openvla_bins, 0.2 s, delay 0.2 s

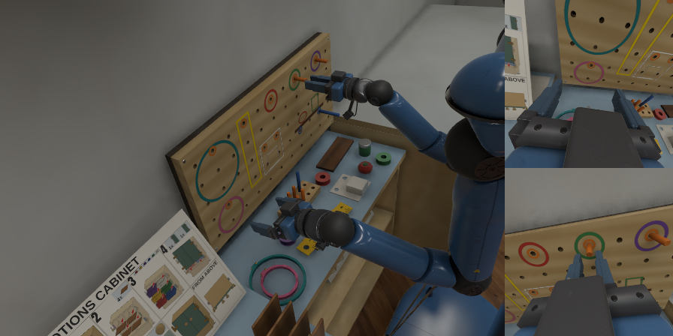R 190 -275 1227, -79 -26 55, 58 -61 54, 25. L 43 122 1008, -63 -5 77, 65 -57 50, 94. Base. Camera 1016, -17 -75 -64

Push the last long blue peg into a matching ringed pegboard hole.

123 159 139 105 153 105 68 128 128 128 128 128 128 255 128 128 128
